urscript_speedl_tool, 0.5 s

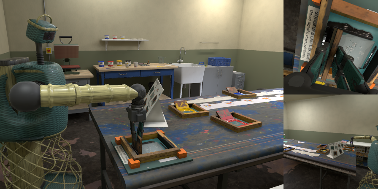R -20 493 1026, 0 100 0, 93 0 36, 18. Base. Camera 597, 0 26 97, 100 -1 0

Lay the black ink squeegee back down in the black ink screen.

speedl(in_tool([0.002, 0.000, -0.031, 0.00, 0.00, 0.00]), a=5)
rq_move(215)
set_base([0.000, 0.000, 0.000])
